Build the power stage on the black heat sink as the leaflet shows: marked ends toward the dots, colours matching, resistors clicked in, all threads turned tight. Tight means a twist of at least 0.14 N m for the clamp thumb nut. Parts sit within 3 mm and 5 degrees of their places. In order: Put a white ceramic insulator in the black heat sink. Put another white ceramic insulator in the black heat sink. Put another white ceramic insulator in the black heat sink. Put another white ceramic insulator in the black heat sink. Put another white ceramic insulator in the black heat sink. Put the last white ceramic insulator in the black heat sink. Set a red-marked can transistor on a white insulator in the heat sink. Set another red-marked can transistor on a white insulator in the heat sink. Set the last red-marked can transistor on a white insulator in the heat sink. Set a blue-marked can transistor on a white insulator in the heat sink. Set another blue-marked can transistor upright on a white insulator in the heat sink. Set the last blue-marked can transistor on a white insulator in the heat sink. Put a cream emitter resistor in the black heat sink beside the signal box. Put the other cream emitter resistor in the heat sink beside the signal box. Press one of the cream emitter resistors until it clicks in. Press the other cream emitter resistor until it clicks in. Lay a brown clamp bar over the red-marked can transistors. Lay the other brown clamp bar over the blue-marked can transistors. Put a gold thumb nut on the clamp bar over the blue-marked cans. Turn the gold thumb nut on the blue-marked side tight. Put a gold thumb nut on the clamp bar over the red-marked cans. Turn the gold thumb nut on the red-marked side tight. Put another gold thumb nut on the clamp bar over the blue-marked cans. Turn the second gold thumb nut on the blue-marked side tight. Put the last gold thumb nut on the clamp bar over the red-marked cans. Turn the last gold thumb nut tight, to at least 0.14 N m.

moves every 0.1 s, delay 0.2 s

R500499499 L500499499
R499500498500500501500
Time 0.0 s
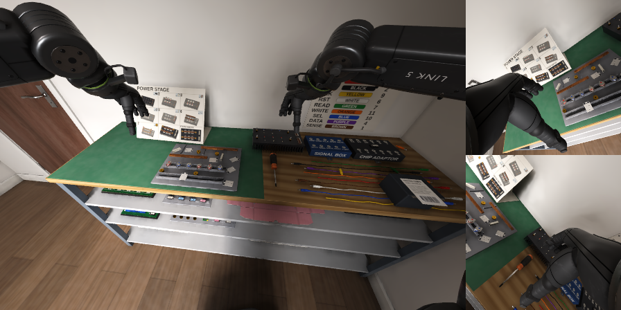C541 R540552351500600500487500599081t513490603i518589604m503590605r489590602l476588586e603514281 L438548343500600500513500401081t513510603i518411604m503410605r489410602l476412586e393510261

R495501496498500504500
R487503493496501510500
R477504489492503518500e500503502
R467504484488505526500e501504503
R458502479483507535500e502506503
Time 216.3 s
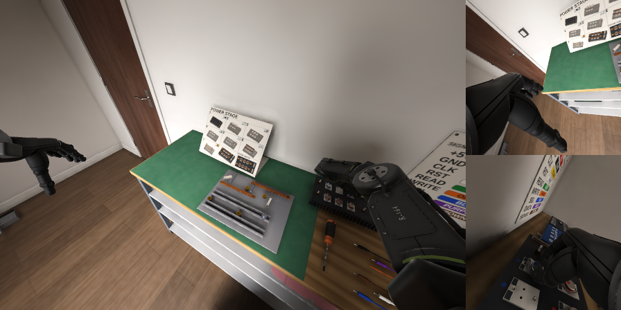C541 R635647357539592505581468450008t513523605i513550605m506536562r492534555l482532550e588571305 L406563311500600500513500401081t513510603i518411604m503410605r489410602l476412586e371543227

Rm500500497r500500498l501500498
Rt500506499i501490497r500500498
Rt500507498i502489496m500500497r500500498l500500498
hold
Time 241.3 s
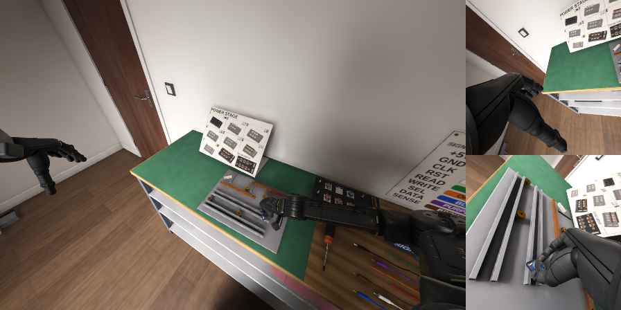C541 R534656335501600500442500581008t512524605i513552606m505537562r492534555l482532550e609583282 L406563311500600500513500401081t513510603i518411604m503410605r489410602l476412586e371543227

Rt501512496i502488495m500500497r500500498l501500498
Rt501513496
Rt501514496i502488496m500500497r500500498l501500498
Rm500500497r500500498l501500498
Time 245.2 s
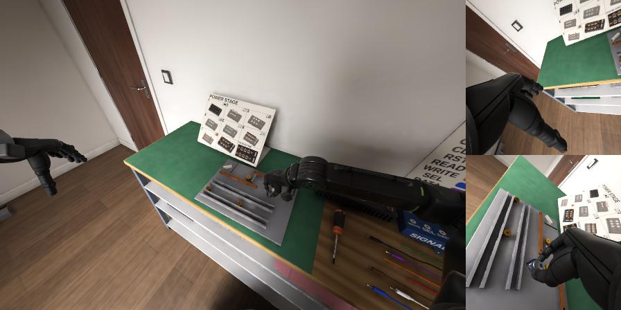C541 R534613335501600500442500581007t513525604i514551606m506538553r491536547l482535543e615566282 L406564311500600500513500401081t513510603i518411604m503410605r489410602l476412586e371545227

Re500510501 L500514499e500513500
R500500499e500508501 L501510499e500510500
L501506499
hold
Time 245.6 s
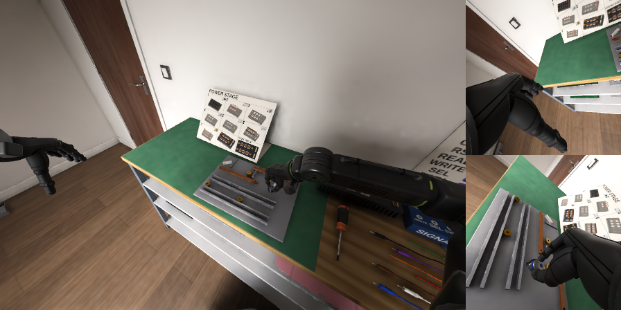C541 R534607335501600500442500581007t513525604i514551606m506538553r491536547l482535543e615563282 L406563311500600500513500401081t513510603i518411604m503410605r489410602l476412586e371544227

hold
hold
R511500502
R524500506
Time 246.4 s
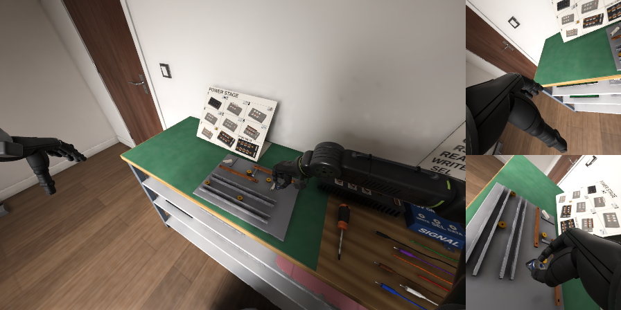C541 R545606339501600500442501582007t513525604i514551606m506538553r491536547l482535543e619560276 L406563311500600500513500401081t513510603i518411604m503410605r489410602l476412586e371543227

R566499519 L500500499
R567499519
R567499519500502500500
R567500519
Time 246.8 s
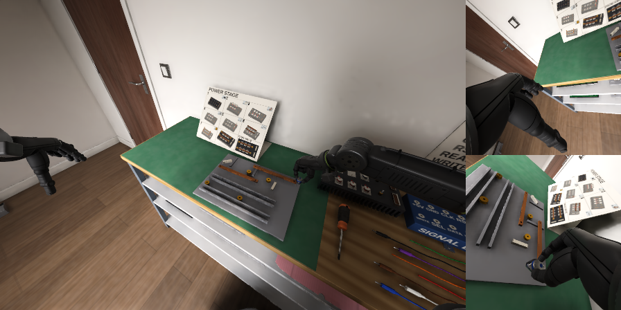C541 R567606345500600500443500582007t513525604i514551606m506538553r491536547l482535543e624557266 L406563311500600500513500401081t513510603i518411604m503410605r489410602l476412586e370543227

R567500520
R566499520
R566499519501501499500
R566499519
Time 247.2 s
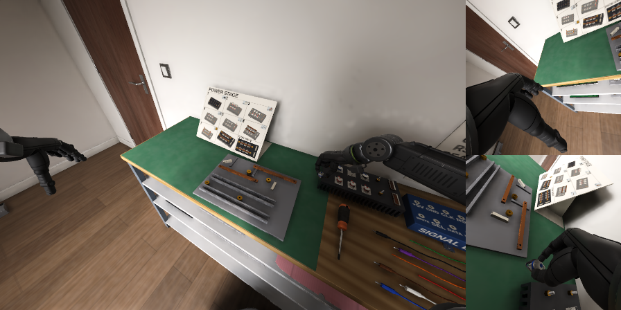C541 R589606353500600500444500583007t513525604i514551606m506538553r491536547l482535543e625556263 L406563311500600500513500401081t513510603i518411604m503410605r489410602l476412586e370543227

R566500519
R565501519500501500500
R561506518e489505527
R555513515500501499500e486508528
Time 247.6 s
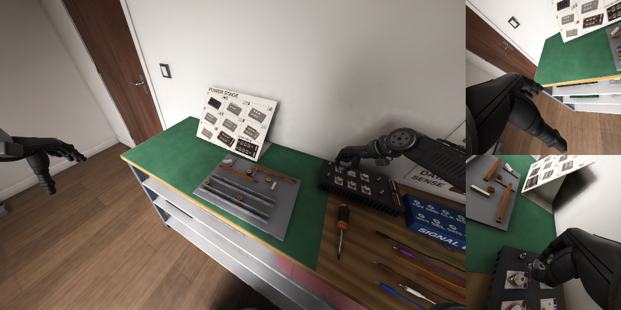C540 R612606359500600500445500583007t513525604i514551606m506538553r491536547l482535543e623558268 L406563311500600500513500401081t513510603i518411604m503410605r489410602l476412586e370543227

R538518511e488507525
R521520505e491510515
R508516502e495506510
R503511500e497504505
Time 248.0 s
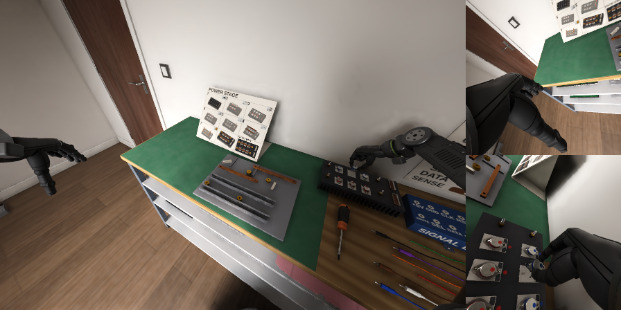C541 R627611364500600500445500584007t513525604i514551606m506538553r491536547l482535543e619561275 L406563311500600500513500401081t513510603i518411604m503410605r489410602l476412586e370543227

R500506500
R500503499
hold
hold
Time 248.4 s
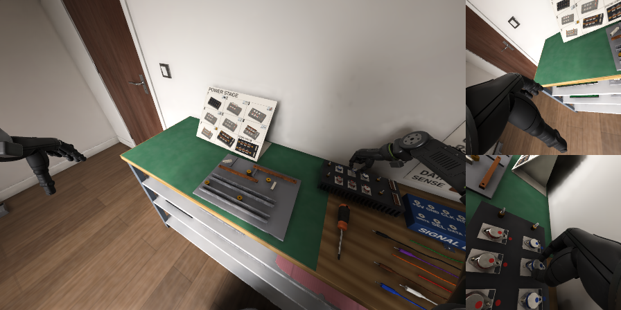C541 R628614364500600500446500584007t513525604i514551606m506538553r491536547l482535543e618561277 L406563311500600500513500401081t513510603i518411604m503410605r489410602l476412586e370543227

hold
R499499499
hold
R498499499
Rt503512497
hold
R499499499
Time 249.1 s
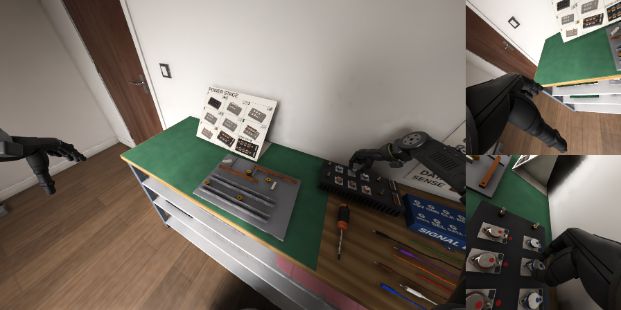C541 R627615364501600500445500584007t513525604i514551606m506538553r491536547l482535543e619561276 L406563311500600500513500401081t513510603i518411604m503410605r489410602l476412586e370543227

hold
hold
R500499500501498500500
R500500500502495500500
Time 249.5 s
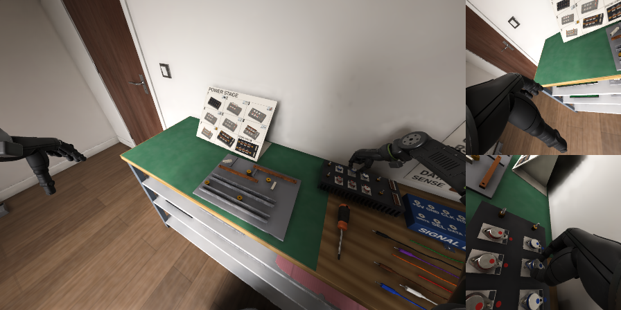C541 R627615364501600500446500584007t515525605i514551606m506538553r491536547l482535543e619561276 L406563311500600500513500401081t513510603i518411604m503410605r489410602l476412586e370543227

R500501500503493500500t500512496
R500501500503493500500
hold
hold
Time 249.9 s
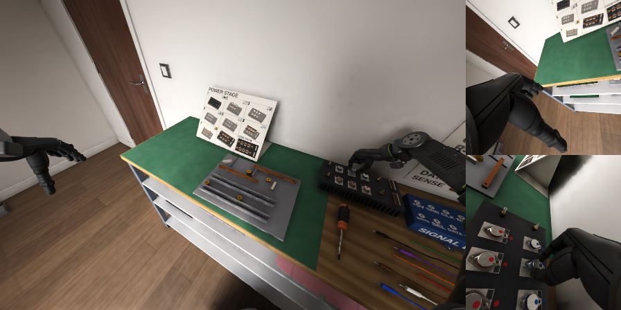C541 R627615364500600502441498581007t515525604i514551606m506538553r491536547l482535543e618562277 L406563311500600500513500401081t513510603i518411604m503410605r489410602l476412586e370543227

R500499499500499500500
hold
hold
hold
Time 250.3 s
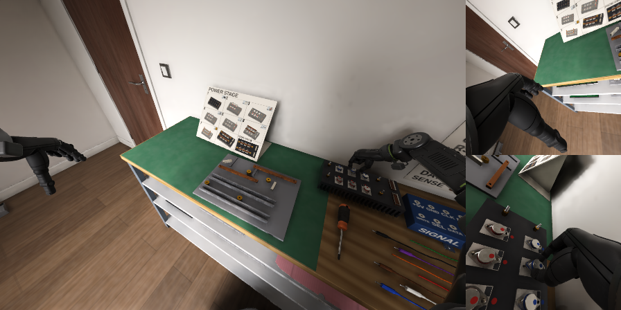C541 R628615365500600503439498579007t514525604i514551606m506538553r491536547l482535543e617563278 L406563311500600500513500401081t513510603i518411604m503410605r489410602l476412586e370543227

R499500499
R499502498501501500500
R499504498
R500505499
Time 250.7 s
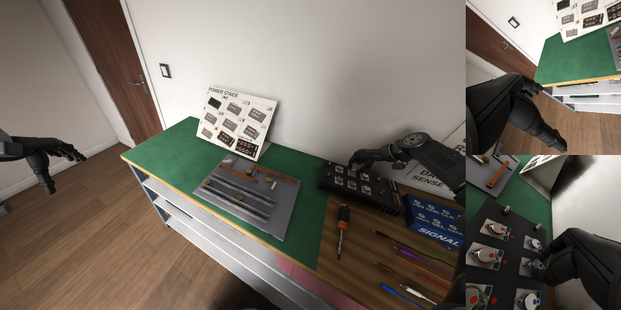C541 R627616365500600503439498579007t514525604i514551606m506538553r491536547l482535543e617563278 L406563311500600500513500401081t513510603i518411604m503410605r489410602l476412586e370543227

R500505499
R500505499
hold
hold
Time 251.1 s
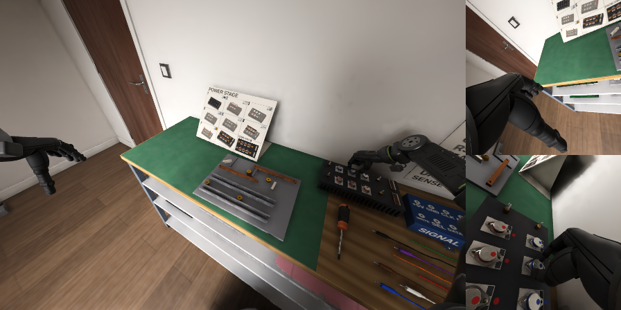C541 R627618365500600504439497579007t514525604i514551606m506538553r491536547l482535543e617563278 L406563311500600500513500401081t513510603i518411604m503410605r489410602l476412586e370543227

hold
R499499499t500509498i501490497
Rt500503499i500497499
Rt500499500i500501500
Rt500499500i500501500
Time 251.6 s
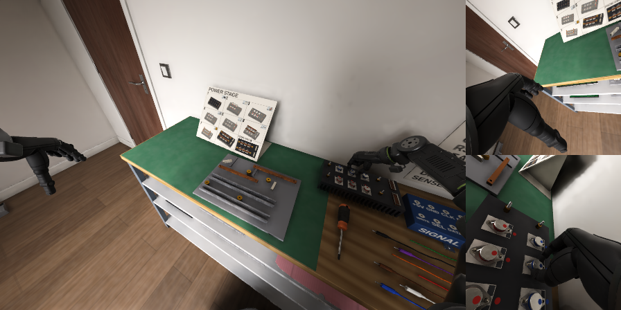C541 R627618365500600504439497579008t514524604i514552606m506538553r491536547l482535543e617564278 L406563311500600500513500401081t513510603i518411604m503410605r489410602l476412586e370543227

Rt500498500i500502500
Rt500498500i500502500
Rt500495500i500506500m500500501r500499501l500499501
Rt500496500m500499504r500499504l500500502
Rt499499500i499504499m500500505r500499503l500499503
Rm500500505r500499506l501498504
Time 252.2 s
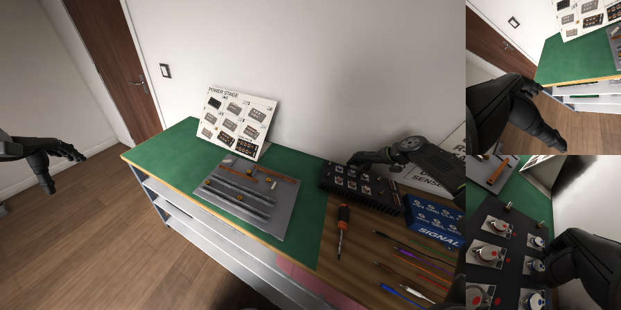C541 R627618365500600504439497579016t514519604i514558606m506538554r491535549l481535544e617564278 L406563311500600500513500401081t513510603i518411604m503410605r489410602l476412586e370543227

Rt499501500m500500505l501498504
Rr500499504l500500502
Rr500500502l500500501
R500495499i500499500m500500501l500500501
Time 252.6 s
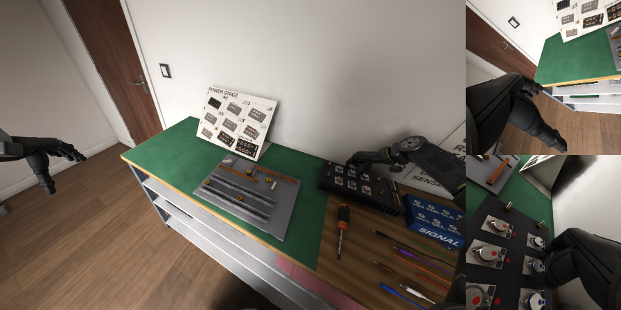C541 R627618365500600504439497579016t513520604i513559605m506537561r491534554l482533548e617564278 L406563311500600500513500401081t513510603i518411604m503410605r489410602l476412586e370543227

R500491499m500500501
R500485499l500500501
R499481498
R499478498l501500501
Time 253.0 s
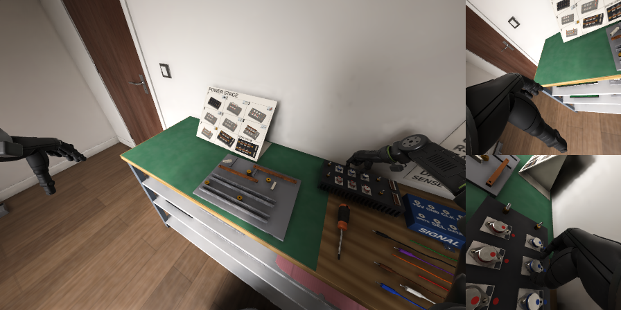C541 R627616365500600504439497579016t513520604i513559605m506537562r491534555l482533549e618563278 L406563311500600500513500401081t513510603i518411604m503410605r489410602l476412586e370543227

R499478499
R500484499
hold
hold
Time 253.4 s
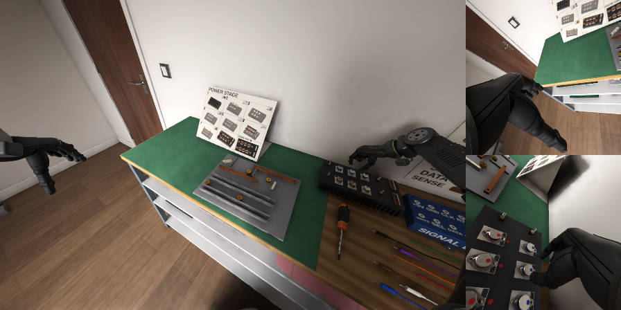C541 R627609365500600504439497579016t513520604i513559605m506537562r491534555l482533550e618561277 L406563311500600500513500401081t513510603i518411604m503410605r489410602l476412586e370543227

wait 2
Rt500499500i500502501m500500501
Rt500493501i501509502m499500510
Rt500482501i501519501m498509527
Rt500474500i504523500m497536540
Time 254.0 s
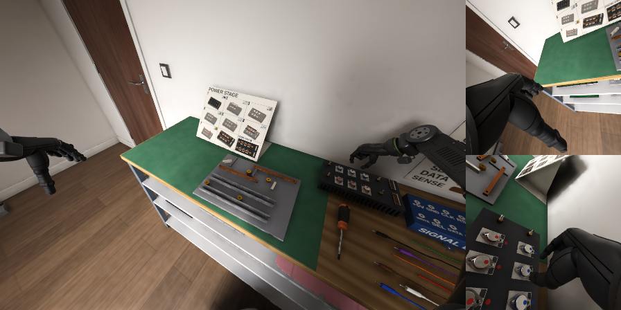C541 R627608365500600504439497579017t513520604i513560606m506537563r491534555l482533550e618560277 L406563311500600500513500401081t513510603i518411604m503410605r489410602l476412586e370543227

Rt500476498i505519498m500549532
Ri506513497m501539515
Ri504506498m502523502
Ri502503499m501510499
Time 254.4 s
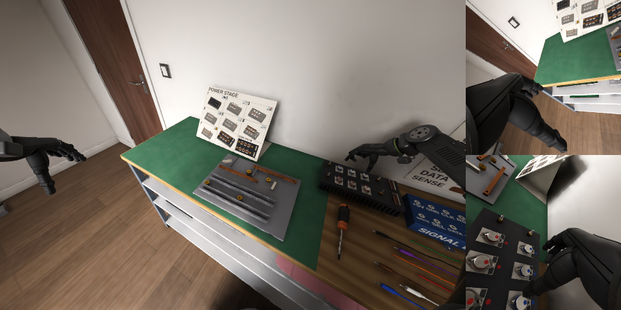C541 R627608365500600504439497579074t513493604i517585605m503574605r491534555l482533550e618560277 L406563311500600500513500401081t513510603i518411604m503410605r489410602l476412586e370543227

Rm501506500
R494499500500501500500t500505501i500490501m501492500
R483499502500502500500t500511501i500484501m500487500
R469499505500503500500t500515501i500485501m500488500
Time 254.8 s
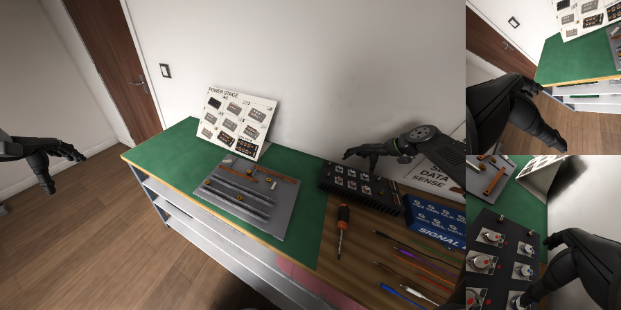C541 R627608365500600504439497579081t513490603i520589604m505589605r491534555l482533550e619560277 L406563311500600500513500401081t513510603i518411604m503410605r489410602l476412586e370543227

R454499508500504500500t500513500i500488500m500489500
R444499510500504500500t500511500i500488500m500488500
R437499512500505500500t500513500i500488500m500488500
R434498512500505501500t500513500i500488500m500488500
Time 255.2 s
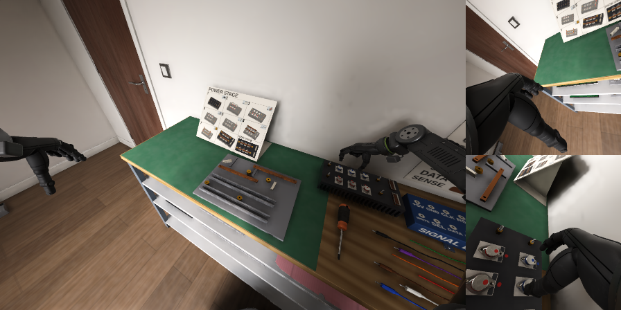C541 R617609367501600503442498582054t513505605i520570605m505573605r491534555l482533550e619560275 L406563311500600500513500401081t513510603i518411604m503410605r489410602l476412586e370543227

R432498512500506501500t500511500i500495500m500490500e493499513
R432499512500506501500t500503500i500496500m500495500e489500520
R432498513500506501500t500503500m500496500e486500523
R433499513500506501500i500498500m500499500
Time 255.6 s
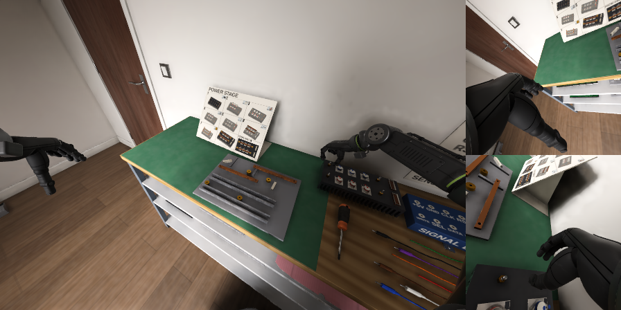C541 R594608371501600503448498585027t513519605i520558605m505559605r491534555l482533550e617560279 L406563311500600500513500401081t513510603i518411604m503410605r489410602l476412586e370543227

R433499512500506500500t501512497i499494498m500494498r500500499l500500499
R433499512500506500500t500502500i500499500m500499500r501500500l500500501
R433499512500506500500i500501500l500500501
R433499513500505501500m500502501l500500501
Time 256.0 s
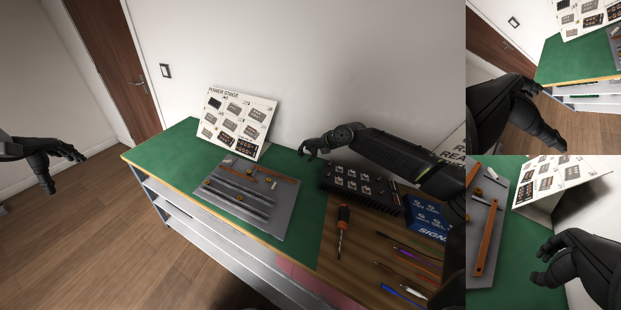C541 R572609376501600502454499589017t513525604i520554604m505555604r491534555l482533549e611561288 L406563311500600500513500401081t513510603i518411604m503410605r489410602l476412586e370543227

R433499513500505501500e465501534
R433499513500506501500r499500500
R433498513500506500500
R433499512500506500500
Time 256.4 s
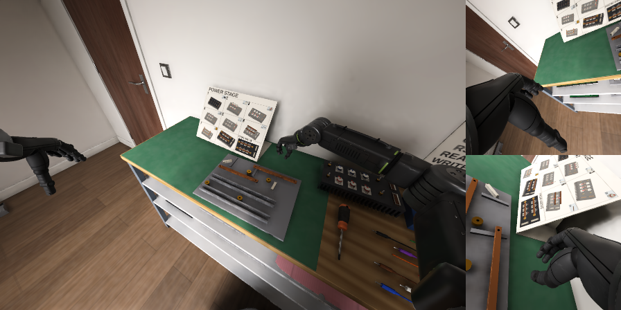C541 R549609381501600501459499591022t513522605i520556605m505556605r492534555l482533551e600562299 L406563311500600500513500401081t513510603i518411604m503410605r489410602l476412586e371543227

R433499512500506500500
R433499512500506500500
R434499512500506501500
R434499512501506501500e440497521
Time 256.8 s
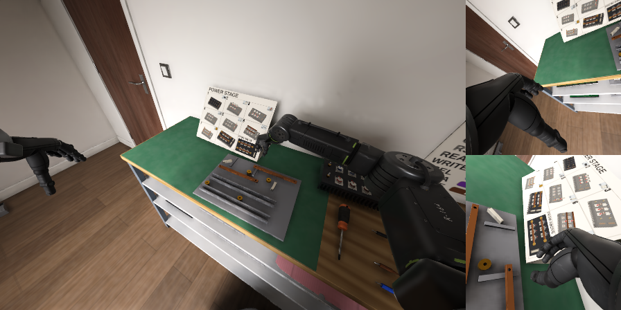C541 R527609385501600500466500594022t513522605i520556605m505556605r491534555l482533551e584563309 L406563311500600500513500401081t513510603i518411604m503410605r489410602l476412586e371543227

R434501512501505501500
R440509511501505500500
R450522509500504500500
R465531506500503500500
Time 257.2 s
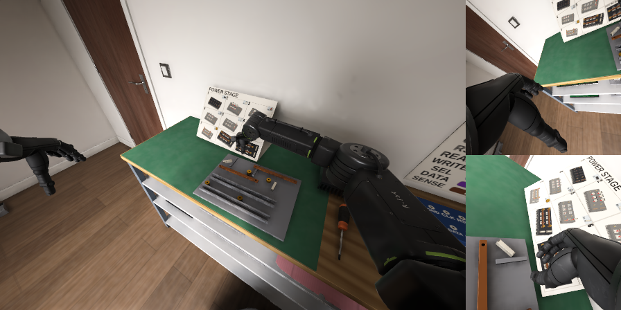C541 R504609390500600500472500596022t513522605i520556605m505556605r491534555l482533551e563563316 L406563311500600500513500401081t513510603i518411604m503410605r489410602l476412586e371543227

R482531503
R494524501
R500516500
R501510499
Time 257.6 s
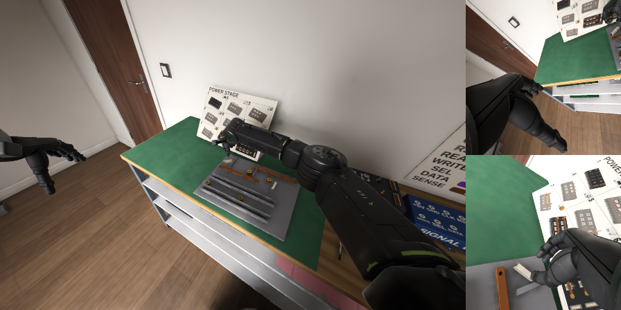C541 R493618392500600500476501597022t513522605i520556605m505556605r491534555l482533551e551567316 L406563311500600500513500401081t513510603i518411604m503410605r489410602l476412586e371543227

hold
hold
hold
hold
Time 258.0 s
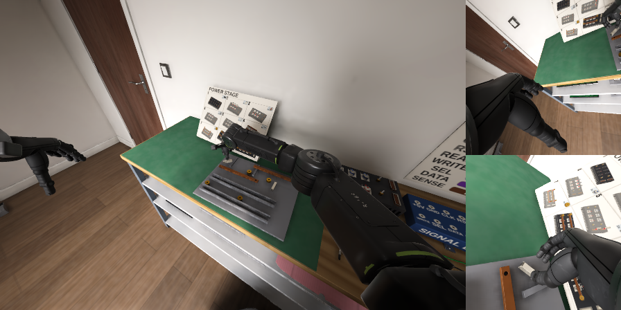C541 R492622392500600500476500597022t513522605i520556605m505556605r491534555l482533551e550569315 L406563311500600500513500401081t513510603i518411604m503410605r489410602l476412586e371543227

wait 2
R502500498
R503500498
hold
R503499499
hold
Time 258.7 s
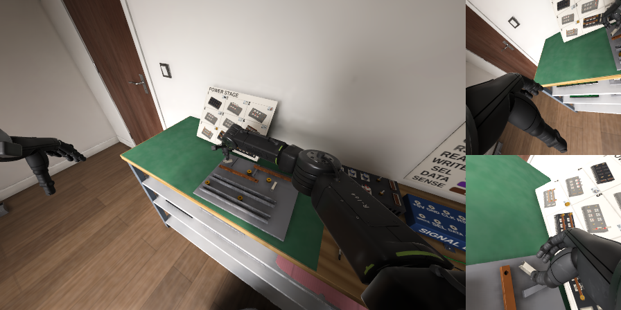C541 R493622392500600500476500597022t513522605i520556605m505556605r491534555l482533551e551569315 L406563311500600500513500401081t513510603i518411604m503410605r489410602l476412586e371543227

hold
hold
R502504498
R503510498
R503514498
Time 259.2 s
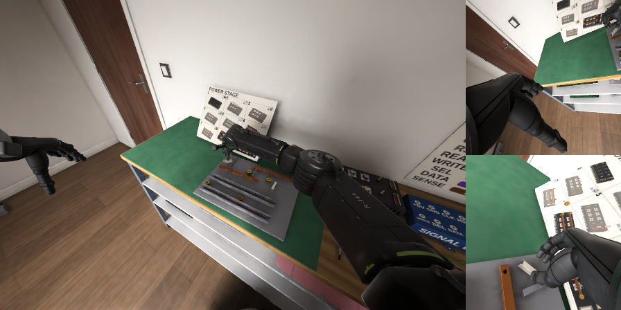C541 R493622392500600500476500597022t513522605i520556605m505556605r491534555l482533551e551569315 L406563311500600500513500401081t513510603i518411604m503410605r489410602l476412586e371543227

R503515499
R502512499
R501508499
R501504499
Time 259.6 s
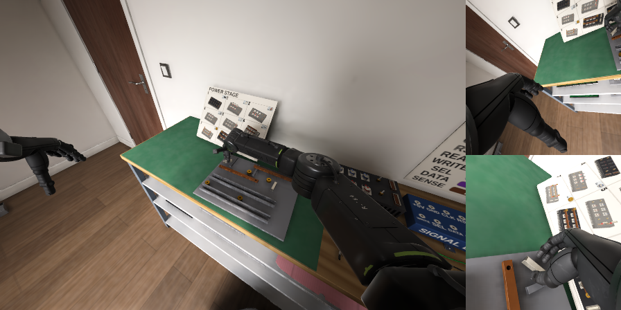C541 R493627392500600500475500597022t513522605i520556605m505556605r491534555l482533551e551571315 L406563311500600500513500401081t513510603i518411604m503410605r489410602l476412586e371543227

hold
hold
hold
Rt500504500i500498500m500497500
Rt500506500i500496500m500495500
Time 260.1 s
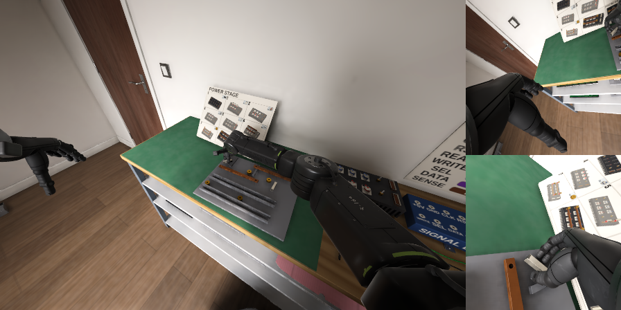C541 R493628392500600500476500597022t513522605i520556605m505556605r491534555l482533551e550572315 L406563311500600500513500401081t513510603i518411604m503410605r489410602l476412586e371543227

Rm500495500
Rt500505500i500496500m500495500
Rt500505500i500496500m500495500
Rt500505500i500496500m500495500
Rt500502500i500495500m500499500
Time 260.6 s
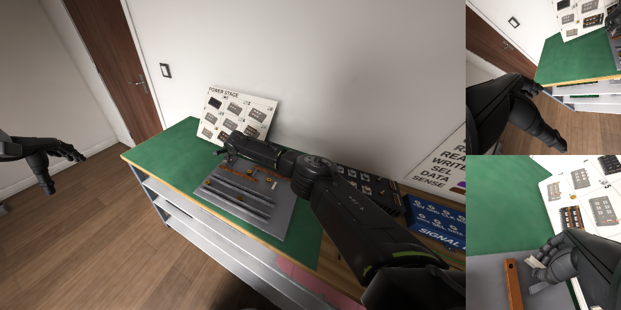C541 R493628392500600500476500597010t513528605i520552605m505550605r491534555l482533551e550572315 L406563311500600500513500401081t513510603i518411604m503410605r489410602l476412586e371543227

Rt500502499i500498500m500498499
Rt500508497i499498499m500496498l500500499
Rt501514495i499496498m500493497r500500498l500500498
Rt502517493i499494497m499492496l501500498
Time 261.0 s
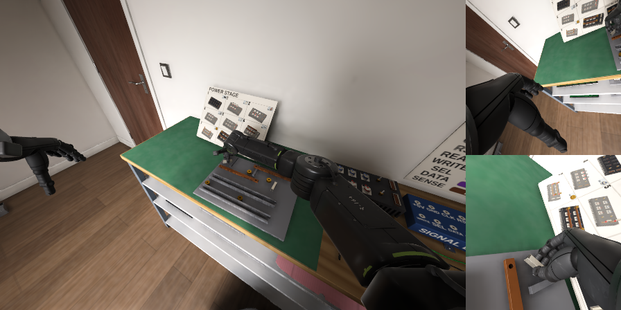C541 R493628392500600500476500597008t513529605i520549606m505549606r491534555l482533551e550572315 L406563311500600500513500401081t513510603i518411604m503410605r489410602l476412586e371543227

Rt502516494r500500497l501500498
Rm499492496l501500498
Ri499493498r500500498
Rt501515495r500500498l500500498
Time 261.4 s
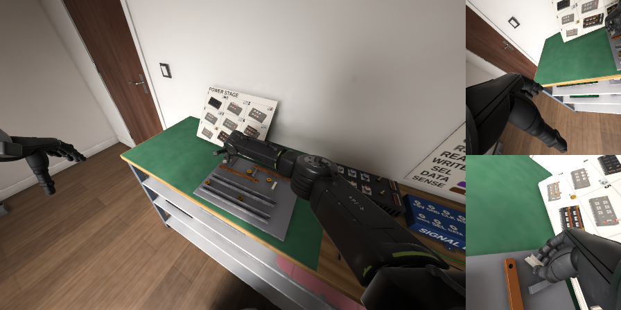C541 R493628392500600500476500597005t513531604i520550605m505548605r491534553l482533548e550572315 L406563311500600500513500401081t513510603i518411604m503410605r489410602l476412586e371543227

hold
Rr500500498l500500498
R501497499
R501494499r500501498l500501498
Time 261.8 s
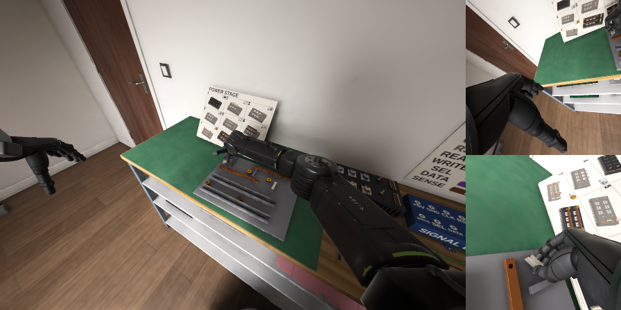C541 R493628392500600500476500597005t513531604i520549605m505548605r492534551l482533546e550572315 L406563311500600500513500401081t513510603i518411604m503410605r489410602l476412586e371543227

R501491498
R501488498
R502489498r500501498l500501499
hold
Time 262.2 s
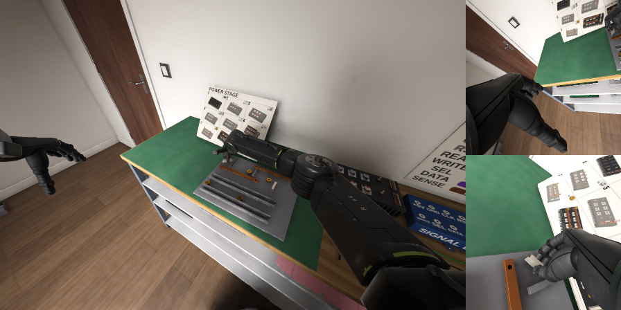C541 R493626392500600500476500597005t513531605i520549605m505548605r492534549l482534544e551571315 L406563311500600500513500401081t513510603i518411604m503410605r489410602l476412586e371543227

hold
hold
hold
R501497499e498496500 L501497499
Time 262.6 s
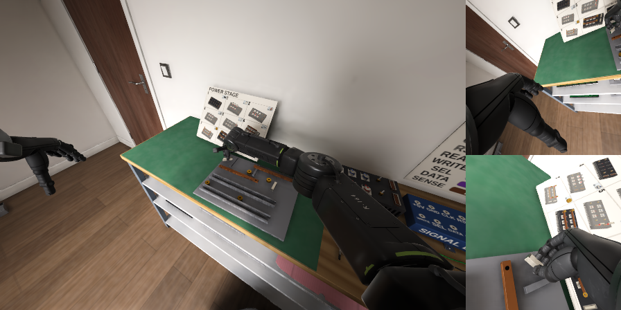C541 R494624392500600500476500597005t513531605i520549605m505548605r492535547l482535543e552570315 L406563311500600500513500401081t513510603i518411604m503410605r489410602l476412586e371543227

R501492499e498490500 L501492498e500492501
R501484499e498483500 L501484498e500484501
R501476499e498477500 L502476498e500477501
R501469499e499473500 L502469499e501471502
R501469499e499474500 L501469499e501471502
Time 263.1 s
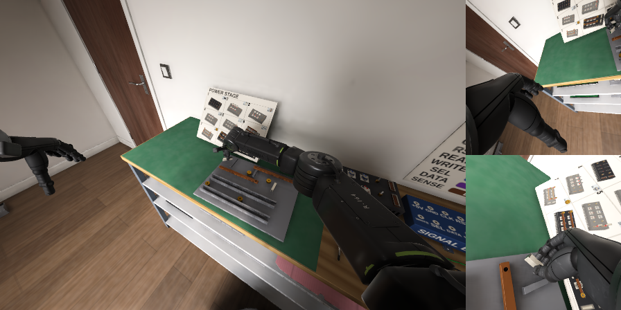C541 R494624392500600500476500597005t513531605i520549605m505548605r492535547l482535543e552569315 L406563311500600500513500401081t513510603i518411604m503410605r489410602l476412586e371542226

R501473499e499476500 L501473499e500474501
R501477499e499479500 L501477499e500476502
R501479499e498480500 L501479499e500479501
R501481498e498482499 L502481499e500480501
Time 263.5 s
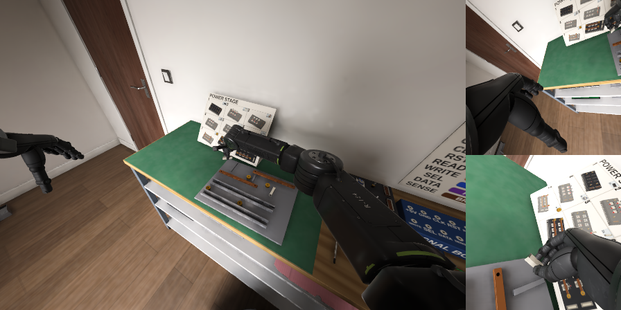C541 R493622392500600500476500597005t513531605i520549605m505548605r492535547l482535543e552568315 L406561311500600500513499401081t513510603i518411604m503410605r489410602l476412586e371541227

R501478498e498479499 L502478499e500478501
R501477498e498477499 L502476499e500476501
R502475499e498476500 L501475499e500474501
R502475499e498477500 L501476498e500475501
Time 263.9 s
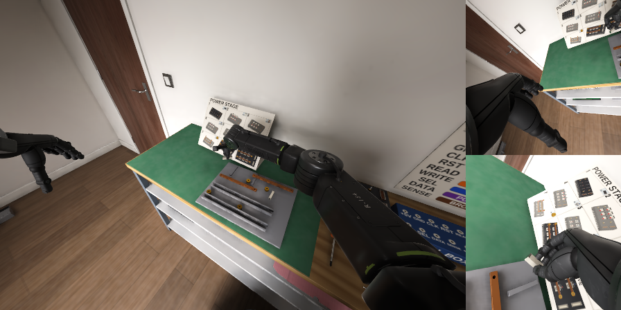C541 R493623392500600500476500597005t513531605i520549605m505548605r492535547l482535543e552568315 L406561311500600500513500401081t513510603i518411604m503410605r489410602l476412586e371541227

R501476499e498477500 L501476499e500475501
R501480499i498492497r500501500e497479499 L501480499e500478500
R501486499e496484499 L502486499e500482500
Re497491498
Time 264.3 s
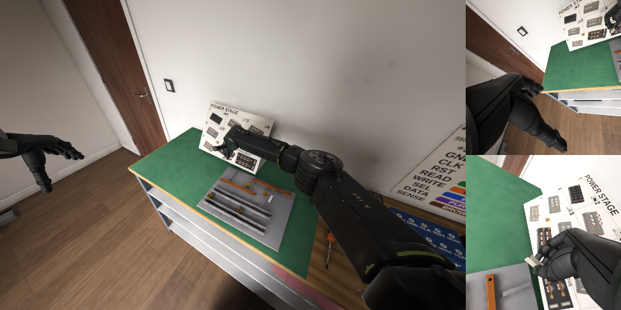C541 R493623392500600500476500597005t513531605i520549605m505548605r492535547l482535543e552568315 L406561311500600500513499401081t513510603i518411604m503410605r489410602l476412586e371541227

hold
hold
hold
hold
